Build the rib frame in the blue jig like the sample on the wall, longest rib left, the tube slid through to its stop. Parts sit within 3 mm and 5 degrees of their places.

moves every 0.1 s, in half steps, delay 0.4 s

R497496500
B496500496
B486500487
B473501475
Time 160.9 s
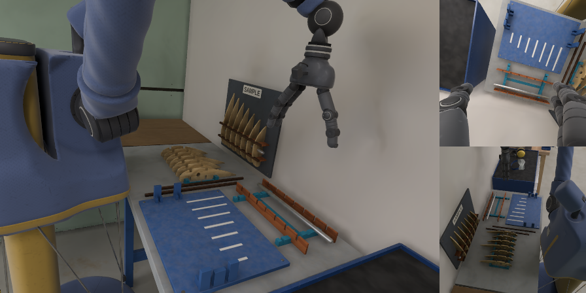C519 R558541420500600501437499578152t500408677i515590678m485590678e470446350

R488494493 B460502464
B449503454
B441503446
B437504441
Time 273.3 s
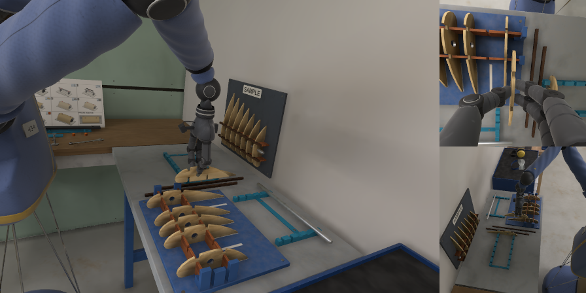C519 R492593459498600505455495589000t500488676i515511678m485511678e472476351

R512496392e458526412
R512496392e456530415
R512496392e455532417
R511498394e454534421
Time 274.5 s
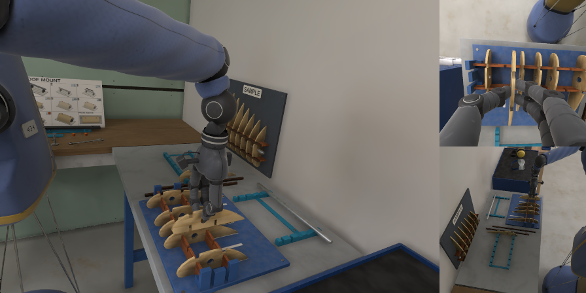C519 R501594394497600505455495589000t500488676i515511678m485511678e446493298

hold
hold
hold
hold
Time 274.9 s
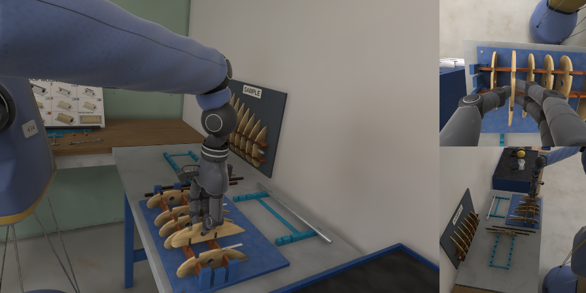C519 R501599390497600504455495589000t500488676i515511678m485511678e445496296

hold
hold
hold
R498496503
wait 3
R499502502
R498508503502498501500
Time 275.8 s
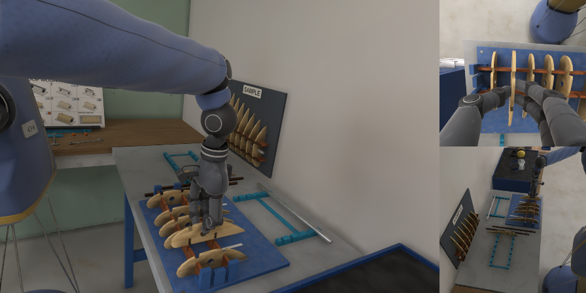C519 R501599390498600504455496589000t500488676i515511678m485511678e445496296

R498514503
R497516500
R497518500
R497518500
R498516503e503506500
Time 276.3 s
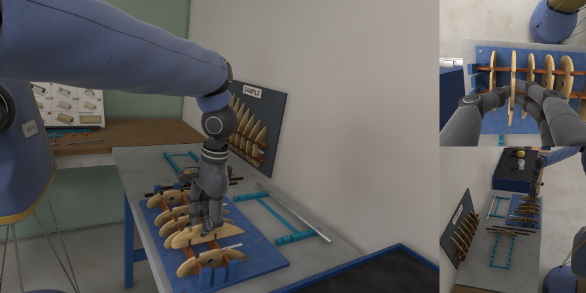C519 R501600391497600504454495589000t500488676i515511678m485511678e446497296

R498514503
R498516503
R497520500
R497516500
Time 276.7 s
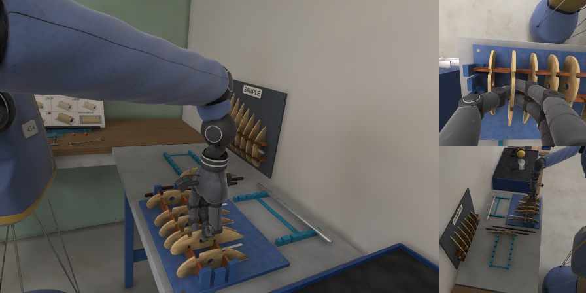C519 R501605390497600504454495589000t500488676i515511678m485511678e447499296

R497508500
R497502500t500521490i500482492
hold
hold
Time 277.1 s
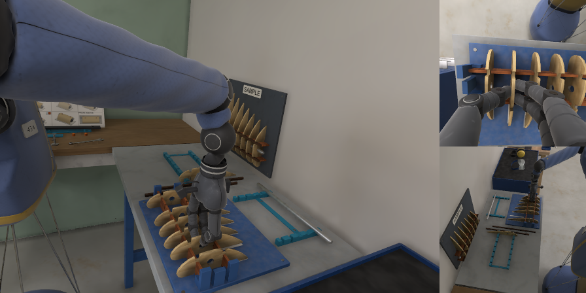C519 R501609391497600504454495589000t500488676i515511678m485511678e448500297

Rt500516492i500487494m500487494
Rt500505498i500495498m500495498
Rt500499500i500501500m500501500
Rt500498500i500502500m500502500
Rt500497500i500503500m500503500
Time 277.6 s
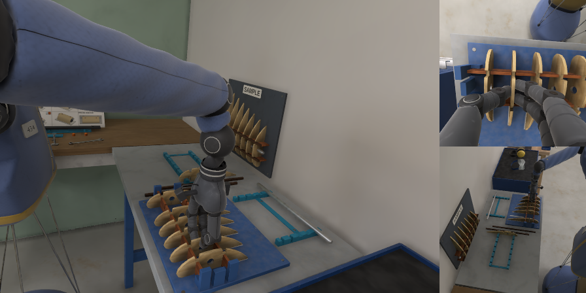C519 R501610391497600504454495589001t500488676i515511678m485511678e448501296

Rt500496500i500504500m500504500
Rt500494500i500506500m500505500
Rt500496500i500504500
hold
Ri500501500
R498494503
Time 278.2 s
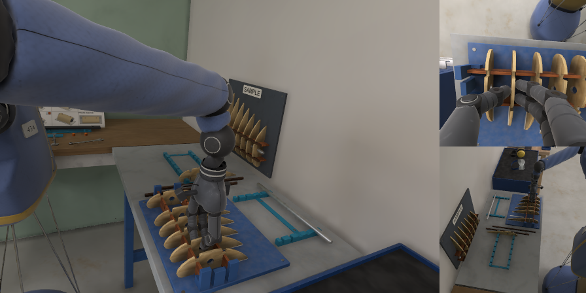C519 R501610391497600504454495589009t500484676i515515678m485515678e448501296

R498476503
R498456503
R497446515e495476506
R494450528e503470520
R494468552e519470534
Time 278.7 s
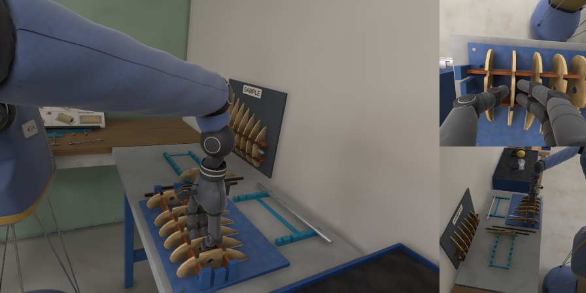C519 R501610391497600504454495589015t500481676i515518678m485518678e448501296

R492486571e533476547
R490494592e544474562
R487498605e548474573
R486496614e552474581
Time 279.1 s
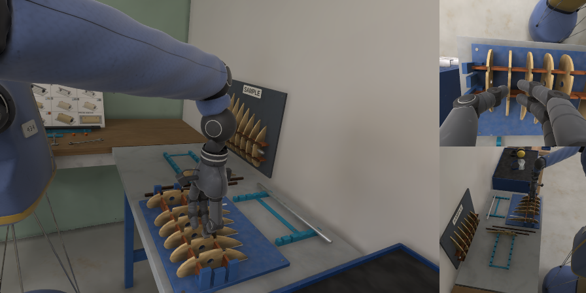C519 R501601393497600505454495589015t500481676i515518678m485518678e447496298

R486496617e551478585
R486496614e547480587
R486498614e545484588
R487496615e544488592
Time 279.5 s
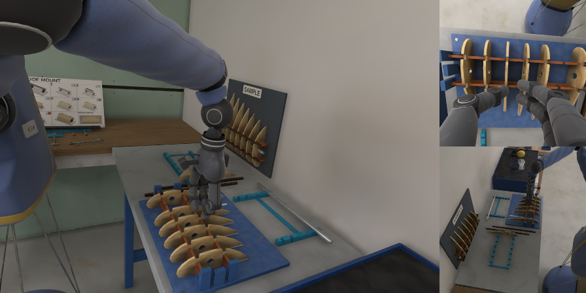C519 R499599411497600504454495589015t500481676i515518678m485518678e456489312

R487498615e542490595
R487498615501500498500e539492596
R486496614e535494598
R486496614e531496600
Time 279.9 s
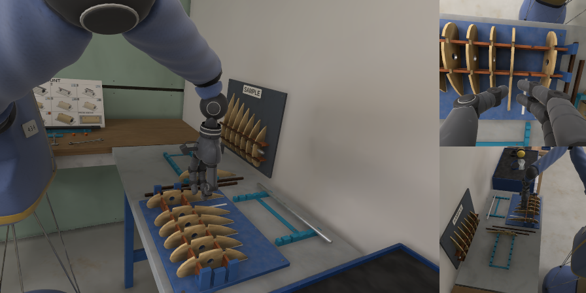C519 R497599435497600504454495589015t500481676i515518678m485518678e466483332

R487498615e526498599
R487498615e524502602
R487498612e521504600
R488496608e516504596
